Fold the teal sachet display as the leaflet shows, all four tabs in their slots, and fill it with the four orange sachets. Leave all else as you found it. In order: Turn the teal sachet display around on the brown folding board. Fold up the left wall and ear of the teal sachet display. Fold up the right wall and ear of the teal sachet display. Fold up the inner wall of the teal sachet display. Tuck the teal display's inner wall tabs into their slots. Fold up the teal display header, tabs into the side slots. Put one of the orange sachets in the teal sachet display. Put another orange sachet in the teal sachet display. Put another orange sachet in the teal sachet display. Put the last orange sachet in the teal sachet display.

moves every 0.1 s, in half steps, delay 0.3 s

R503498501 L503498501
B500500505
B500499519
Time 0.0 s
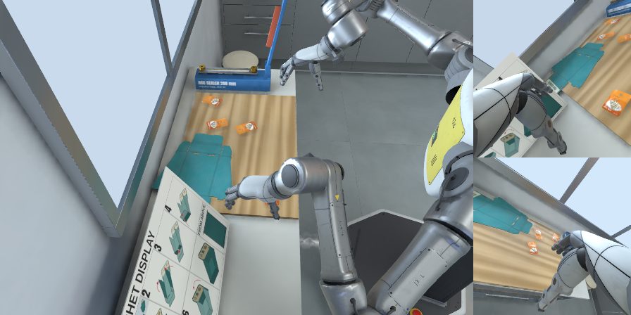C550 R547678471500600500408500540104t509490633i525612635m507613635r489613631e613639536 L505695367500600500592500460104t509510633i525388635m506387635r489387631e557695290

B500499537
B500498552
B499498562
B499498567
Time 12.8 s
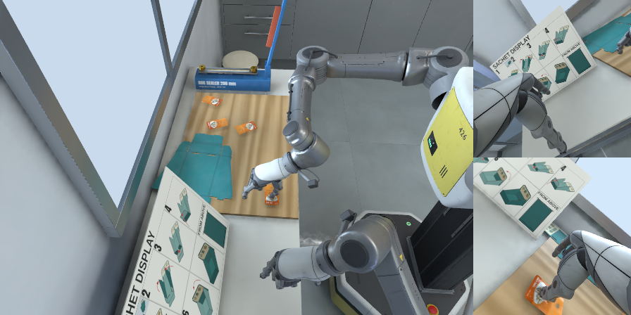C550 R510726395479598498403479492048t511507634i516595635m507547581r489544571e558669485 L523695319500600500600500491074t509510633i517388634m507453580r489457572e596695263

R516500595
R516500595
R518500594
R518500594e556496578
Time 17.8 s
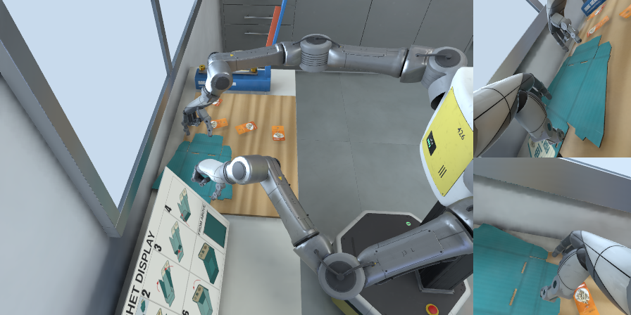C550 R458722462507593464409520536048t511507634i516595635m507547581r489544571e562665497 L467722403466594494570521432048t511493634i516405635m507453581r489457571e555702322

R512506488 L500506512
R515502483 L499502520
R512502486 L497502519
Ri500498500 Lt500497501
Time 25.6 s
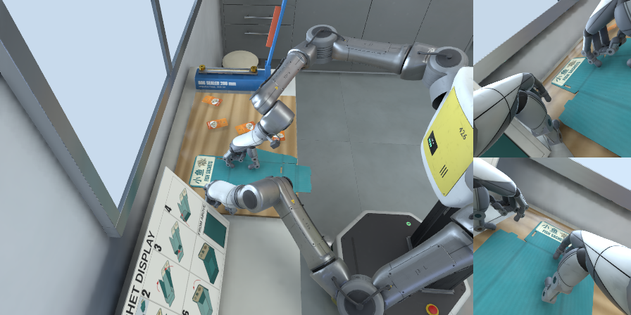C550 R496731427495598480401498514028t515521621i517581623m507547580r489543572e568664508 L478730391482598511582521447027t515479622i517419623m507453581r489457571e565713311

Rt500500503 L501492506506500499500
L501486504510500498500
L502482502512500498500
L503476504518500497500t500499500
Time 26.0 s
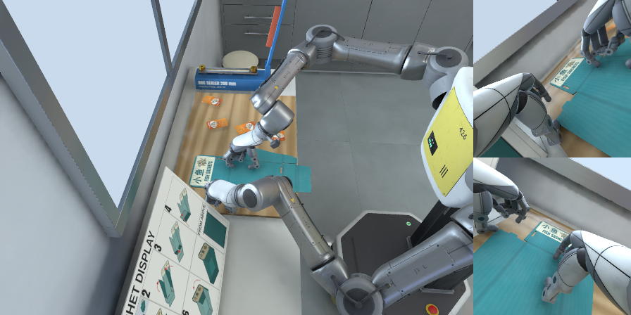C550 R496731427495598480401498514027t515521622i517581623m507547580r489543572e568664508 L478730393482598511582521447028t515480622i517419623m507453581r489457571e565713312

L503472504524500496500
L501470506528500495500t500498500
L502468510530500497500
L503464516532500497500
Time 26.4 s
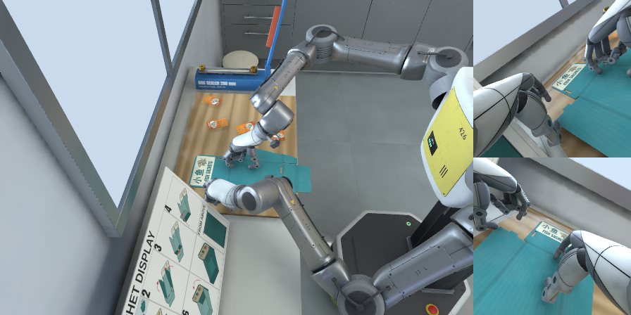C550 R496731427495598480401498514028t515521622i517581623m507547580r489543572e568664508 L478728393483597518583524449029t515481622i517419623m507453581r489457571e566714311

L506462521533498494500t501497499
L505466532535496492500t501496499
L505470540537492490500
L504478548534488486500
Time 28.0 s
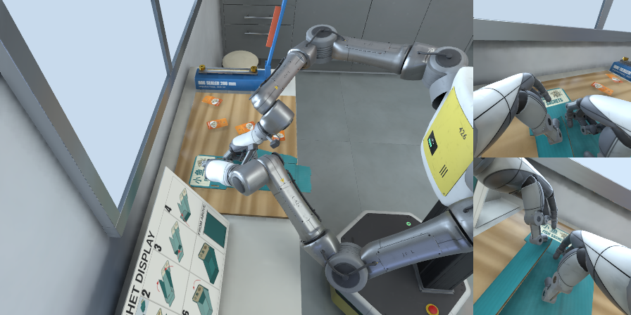C550 R496731428495598480401498514028t515521622i517581623m507547580r489543572e568664508 L482721421513578561598500479025t515477622i517419623m507453581r489457571e564718334

hold
L502500498t499506502i500499500
L502472477496502501500t498510506i500495504
L505440457494502501500t497515508i500493507
Rt500499503 L518426440492502503500t497517508i500490509
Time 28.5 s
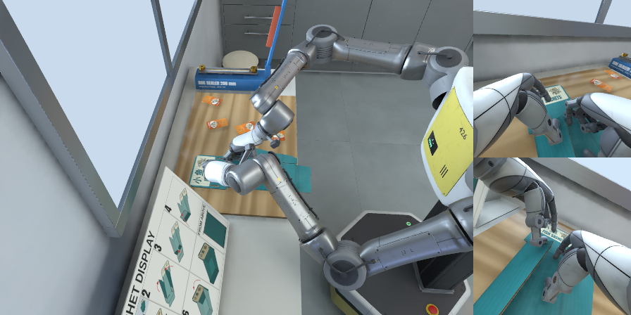C550 R496731428495598480401498514027t515521622i517581623m507547580r489543572e568664508 L482722421517578560597496477026t515478621i517419623m507453581r489457571e563717334

L540438438490504502500t497514505i500494507
L565464444490504502500t498513502i500493504
L583488451492504501500t499506502i500489502e526516441
L593502453492504499500i500487501
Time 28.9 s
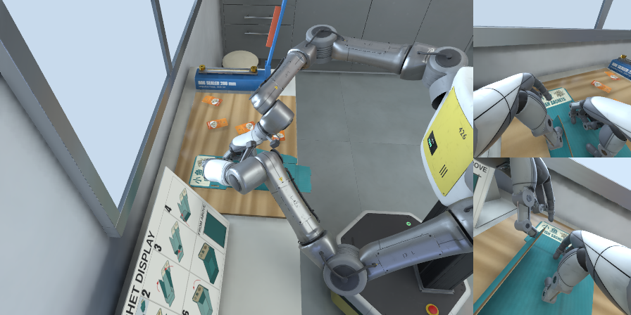C550 R496731428495598480401498514028t515521622i517581623m507547580r489543572e568664508 L483713413517581557597496477045t512493630i516410631m507453581r489457571e561713329

L594504455492506499500t499503501i500489500
R502516502 L594506457492506499500t499506500i500492499
L596506457492506499500
L596506457492504499500
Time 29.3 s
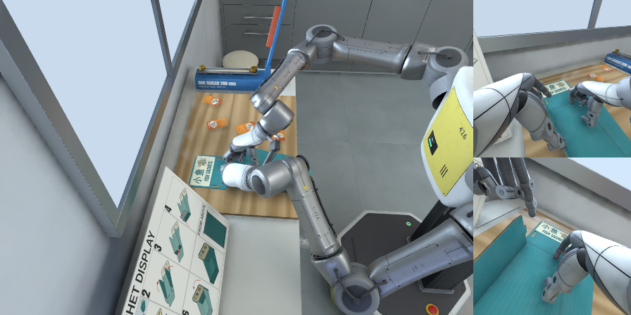C550 R496730428495598480401498514027t515521622i517581623m507547580r489543572e568664508 L496709404516584552597496475062t510504633i516399635m507453581r489457571e566716317

Rt499498502 L596506457492504499500
L597510463489504498500
L594516469489506498500
L576518481
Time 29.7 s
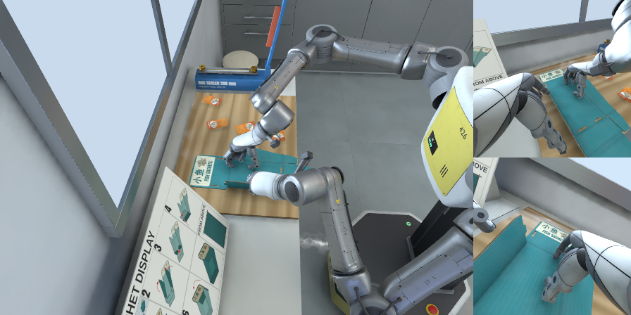C550 R496730428495598480401498514027t515521622i517581623m507547580r489543572e568664508 L518710394517587546596496473073t509510633i516388634m507453581r489457571e574721306

Rt499497502 L557518492496504499500
L547518500496504499500
L541518503494504501500e533560559
L542528507e565618653
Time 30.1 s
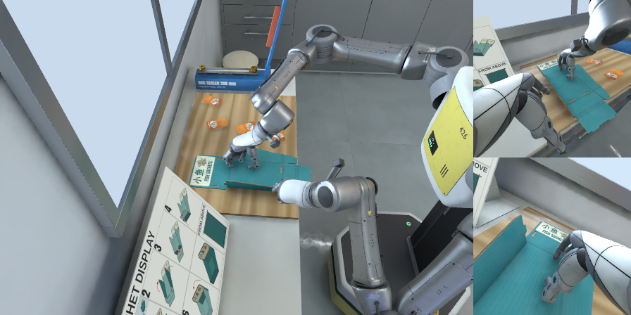C550 R496730428495598480401498514027t515521622i517581623m507547580r489543572e568664508 L535713388517590541596495471073t509510633i516388634m507453581r489457571e582724299

R502516502498500502500 L545542514494502499500e593630699
L546554520e594590668
L533542529494502499500e560542587
L518524535e514508520
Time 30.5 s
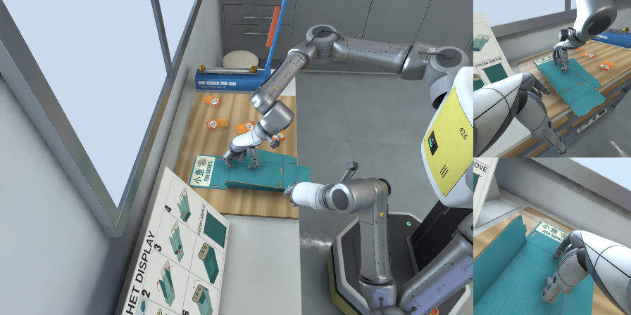C550 R496731427495598480401498514028t515521622i517581623m507547580r489543572e568664508 L544716387517591538595495470073t509510633i516388634m507453581r489457571e590737311

R500514500 L506504544e476486492
L499492551e456478491
L485488555e443468488
L471490554500500500500e442466492
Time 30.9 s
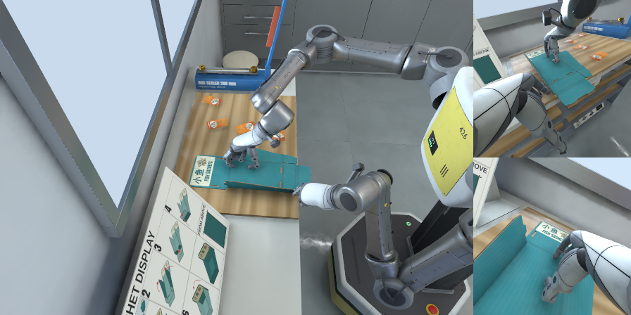C550 R496731427495598479401498514027t515521622i517581623m507547580r489543572e568665508 L552725393518592536595493469073t509510633i516388634m507453581r489457571e603749332

L456496540i502498500e454472502
Rt499497503 L446500528
L443504508
L446506493i501496499
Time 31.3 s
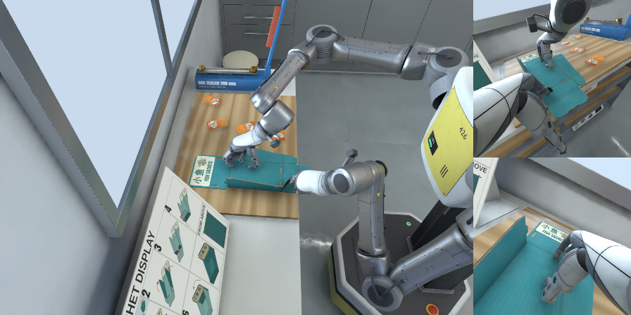C550 R496731427495598479401498514028t515521622i517581623m507547580r489543572e568665508 L549724404519592534595493469073t509510633i515389635m507453581r489457571e593743330

L458506489i500496499
L473504499i499496499
L488506522i499500500
L494504548e483490519
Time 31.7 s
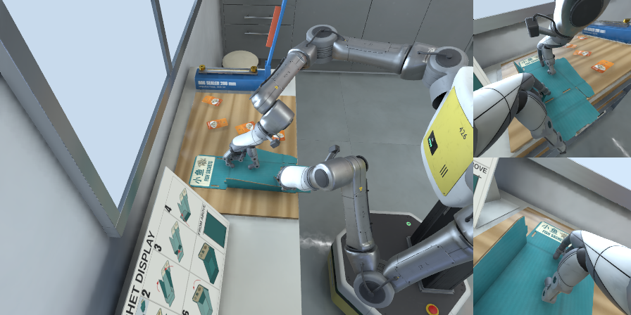C550 R496731428495598479401498514028t515521622i517581623m507547580r489543572e568665508 L538725406519592534595492469073t509510633i518390635m507453581r489457571e587740330

R501496506505494505500 L490482546498498500500e455468510
R498474514508484509500t499496502 L480454524494496501500e439450509
R492468536510478512500 L463432508491494506500r500499502e425432501
R492472556510476512500t500500499 L452430506491492508500r500500501e425424499
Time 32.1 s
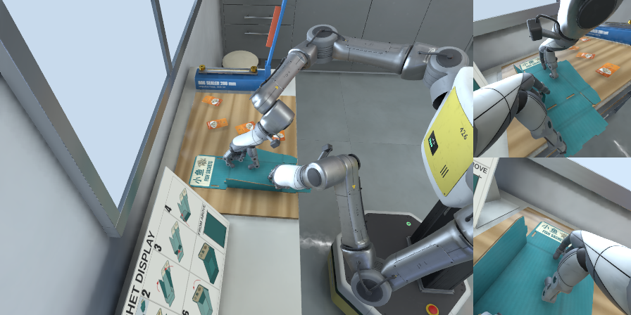C550 R496730428495598479401498514027t515521622i517581623m507547580r489543572e568665508 L534724410517592535595494469074t509510633i517387634m507453580r490458569e584738332

R488486571510476512500t501502498 L437456509491490508500e440434502
R485494576510476512500 L425482511491492506500
R485496576510478512500t500502499 L419500512491492508500
R484496574510478512500 L417512512489492508500
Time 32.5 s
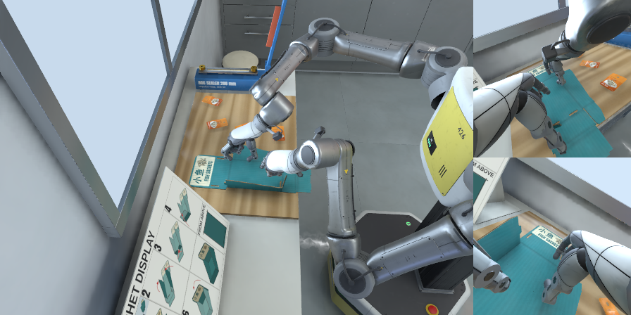C550 R494726435491598485400490500030t514518624i517581623m507547580r489543572e572660514 L526714413513595530596495474074t509510633i517387634m507453581r489456572e570725333

R482506562510478510500 L425528513489492508500
R480520548510478510500 L433544514492492510500
R484522527507484507500 L438556515492490510500
L444560514492490510500
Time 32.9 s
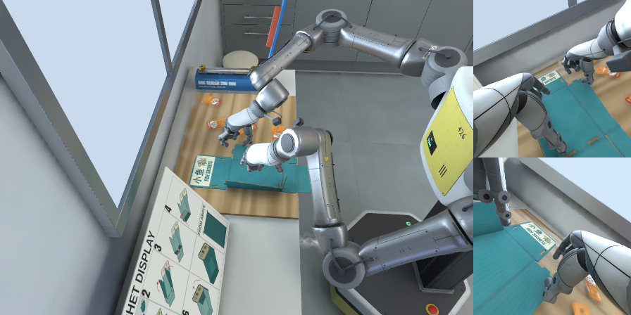C550 R490725450484598491403483483028t515520622i517581623m507547580r489543572e579658523 L510713416508597523598496480074t509510633i517387634m507453581r489457572e562716335

L463544508
L486520502499498504500
hold
hold
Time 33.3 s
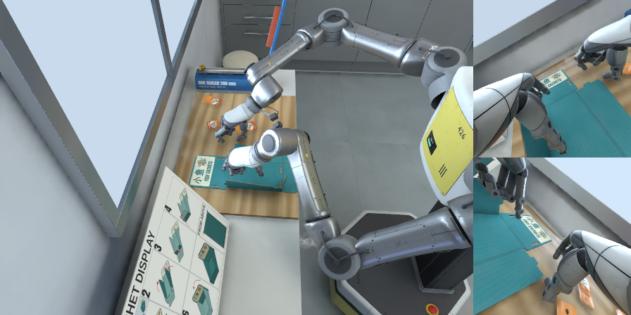C550 R487729457480598493407479471028t515521622i517581623m507547580r489543572e581659525 L496723419503599516599500486074t509510633i517387634m507453581r489457572e561715339

hold
hold
hold
L501498496
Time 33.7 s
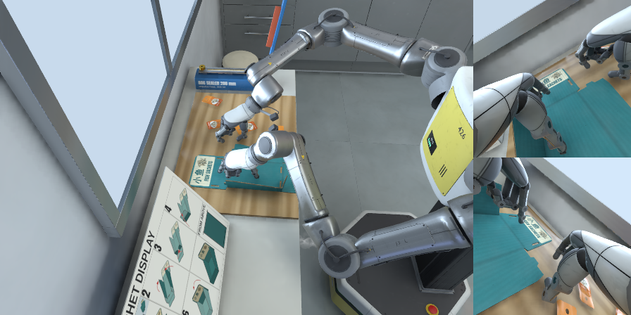C550 R487728457480598493407479471028t515521622i517581623m507547580r489543572e581659525 L494726419501599516599501487074t509510633i517387634m507453581r489457572e561715340

hold
hold
hold
R501506494 L502510498
R500512490502498502500 L500520498
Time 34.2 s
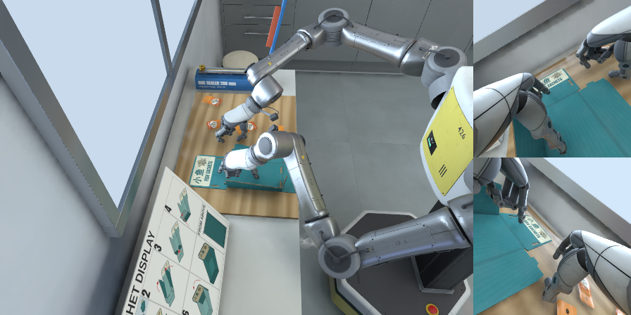C550 R487729457480598493407479471028t515521622i517581623m507547580r489543572e581659525 L494726419501599516599501487074t509510633i517387634m507453581r489457572e561715340

R500510488 L500522498
R500504488 L502516498
R500502488
R500500488 L502510498
R501496492
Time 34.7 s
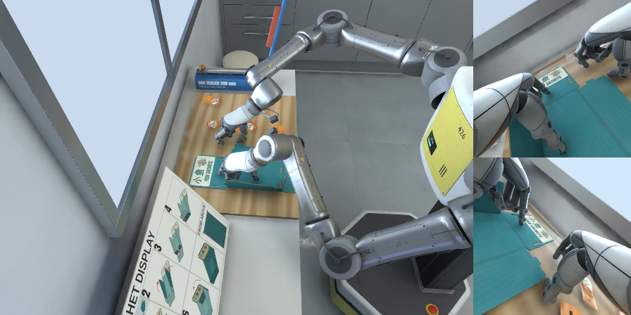C550 R487730456480598494407479470028t515520622i517581623m507547580r489543572e580660525 L493729419501599516599501487074t509511633i517387634m507453581r489457572e562716340

R501492492 Li500501500
R501482492
R501478494
R502490502 Lt500498501
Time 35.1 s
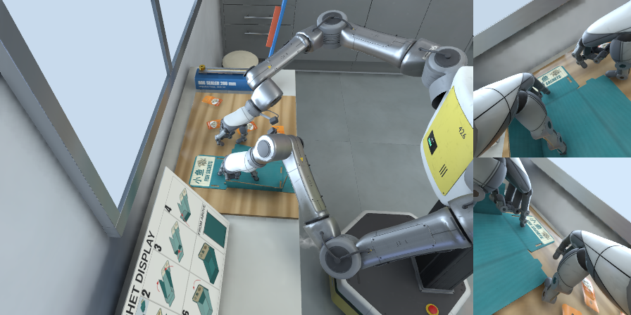C550 R486730455480598494407479470028t515520622i517581623m507547580r489543572e579660524 L493729419502599516599500487075t509511633i517387634m507453581r489457572e562716340

R504510510
R504516510
R502512500 Lt500498501
R501504492
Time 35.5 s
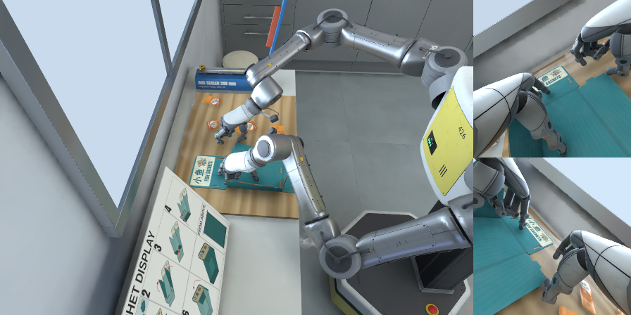C550 R486728455480598494407479470029t515520623i517581623m507547580r489543572e580659524 L493729419502599516599500487075t509511633i517387634m507453581r489457572e562716340

R500502486
R500498488498500500500 Li499502501
R500492490496500501500
R501486494490500502500 Li499504501
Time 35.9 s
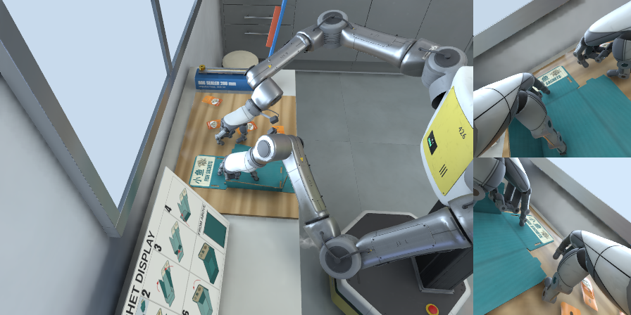C550 R487730456480598494407479470028t515521622i517581623m507547580r489543572e580660524 L493729419502599516599500487075t509511633i517387634m507453581r489457572e562716340

R501480494486500502500
R503476493480502503500 Lt501496501
R503472493476502504500 Li500504501
R502468489474500502500t501503499
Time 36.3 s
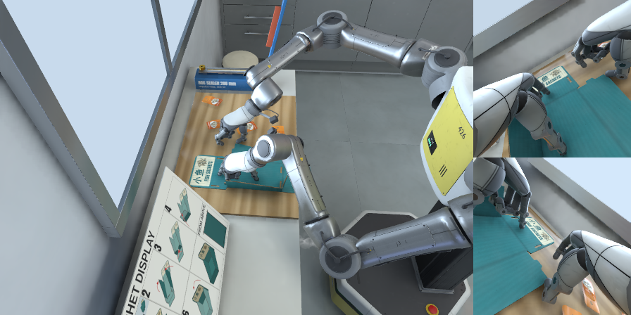C550 R486729455479597491407478471029t514519623i517581623m507547580r489543572e580660524 L493729419502599516599500487075t509511633i516388634m507453581r489457572e562716340

R502464486470500503500 Li501505501
R501462480466500504500 Lt501495501i501506501
R498462476465502506500t501503499 Li501506502
R496466468462504505500 Lt501494502i501507502
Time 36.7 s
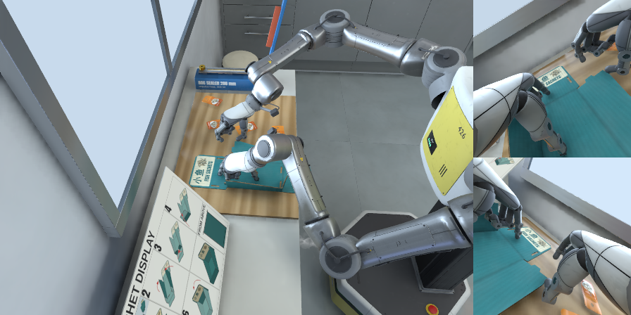C550 R486724454478595477407472474029t514519623i517581623m507547580r489543572e583661528 L493729419502599516599500487075t509512632i516389634m507453581r489457572e562716340

R495470460462508503500t501504500 Li500508502
R492478453462512494500 Lt501493502i500508502
R488484445467516487500 Lt501494501i500508502
R488496443478516479500 Li500508502
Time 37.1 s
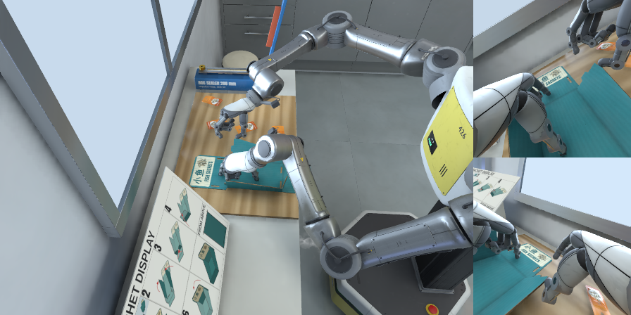C550 R486716449475586456408465483029t515520621i517581623m507547580r489543572e586665530 L493729419501599516599501487073t509512632i517391635m507453581r489457572e562716340

R488504441487514474500t500501501 Lt501494501
R488516445493512469500
R491524451497510468500t500500501
R493530461499506472500
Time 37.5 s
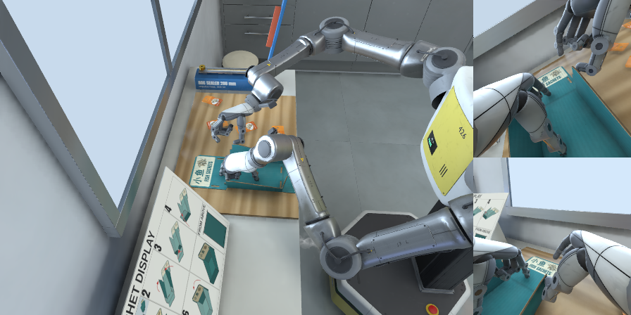C550 R484713439477577441404471499026t515522622i517581623m507547580r489543572e583668526 L493729419501599516599501487073t509512632i517393636m507453581r489457572e562716340

R495530470499504474500t500499500
R497528480501500480500t500498500
R498524486500496486500 Li500506501
R499516492t500497501
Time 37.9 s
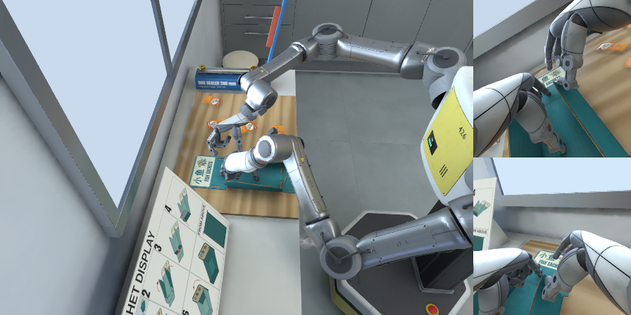C550 R483718429490578439400492506025t515523622i517581623m507547580r489543572e575669518 L493729419501599516599501487072t509511632i517394636m507453581r489457572e562716340

R499510496500498498500
Rt499497501
Rt499497502
R502506498t499497502
